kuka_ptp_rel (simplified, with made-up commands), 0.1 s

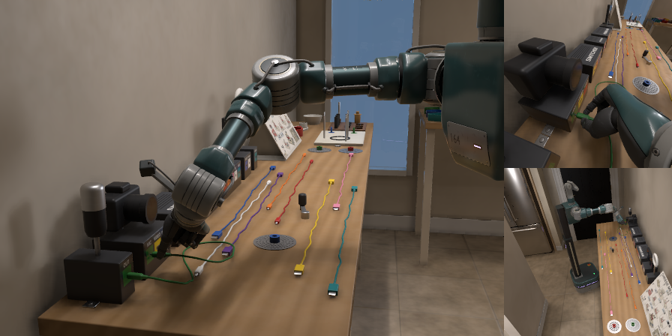R joints 90 13 -121 73 -113 95 5, 639 -141 55, 50 -18 -85, -34 -94 0, 0, tips 14 36 123, 16 57 126, 7 45 63, -10 43 56, -22 42 51. Torso joints 735. Base. Camera 579 882 454, -11 -97 -23, -99 12 -2

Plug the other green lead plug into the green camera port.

PTP_REL {A1 -0.05, A2 -0.19, A3 0.04, A4 -0.39, A5 0.04, A6 -0.04, A7 -0.21}
